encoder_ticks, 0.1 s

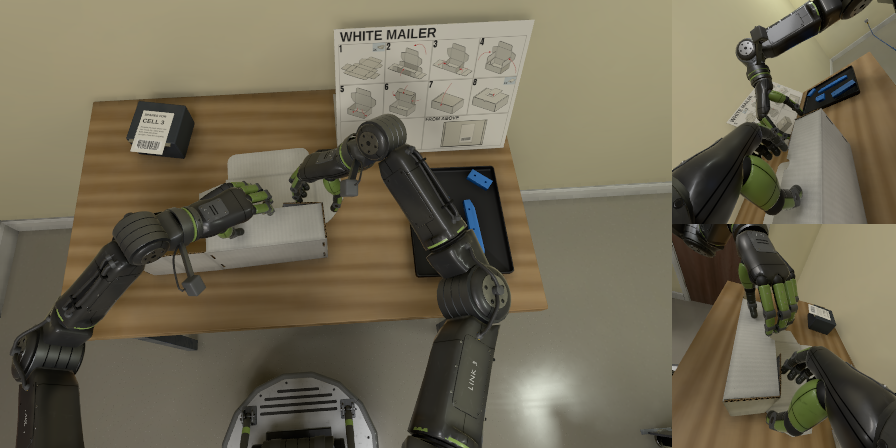R joints 76 28 -58 66 97 -85 -27, 555 -115 157, -26 5 -97, 40 91 -6, 56, tips 15 12 125, 22 84 126, 4 82 125, -12 83 121, -28 84 109. L joints 56 28 -44 107 62 -67 -4, 513 11 181, 23 -22 -95, -46 84 -31, 54, tips 17 -13 123, 21 -82 126, 4 -82 125, -13 -83 122, -27 -84 109. Torso joints 425. Base. Camera 207 -127 938, 35 -3 -93, -7 -100 0
2907,2369,1390,2796,3147,1080,1738,56,15,12,125,22,84,126,4,82,125,-12,83,121,-28,84,109,2687,2366,1545,3261,2757,1282,2007,54,17,-13,123,21,-82,126,4,-82,125,-13,-83,122,-27,-84,109,425,0,0,2048

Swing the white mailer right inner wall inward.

2954,2388,1366,2876,3135,1053,1741,55,15,12,125,22,80,126,4,82,125,-12,83,122,-27,85,110,2666,2370,1544,3262,2751,1303,1995,61,17,-7,124,21,-82,126,4,-82,125,-13,-83,122,-27,-84,109,426,0,0,2048
